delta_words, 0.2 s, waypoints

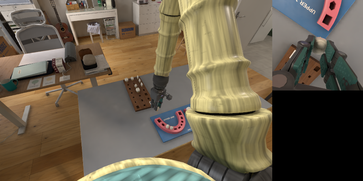R 131 667 528, 0 100 1, -77 0 -63, 23. Base. Head -30 45. Camera 810, 0 71 71, 100 0 0

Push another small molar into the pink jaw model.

R right 28 down 6 near 47 tipnear 1 ccw 2 close 23 E499500
